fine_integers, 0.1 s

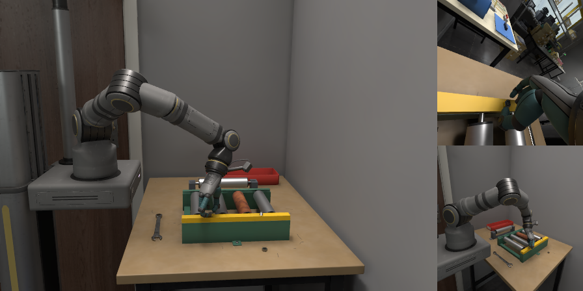R 405 -190 77, 1 1 -100, -60 -80 -1, 15, tips 14 20 91, 14 58 92, 5 37 62. Base. Camera 343 -1092 465, 9 97 -21, 100 -9 1
40494,-18960,7679,-29710,9965,-120,1485,1398,2023,9067,1398,5848,9193,498,3688,6179,0,0,0

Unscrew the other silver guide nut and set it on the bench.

40567,-18749,7647,-25061,18914,-30,1500,1410,1980,9067,1370,5829,9191,498,3693,6195,-1,0,0
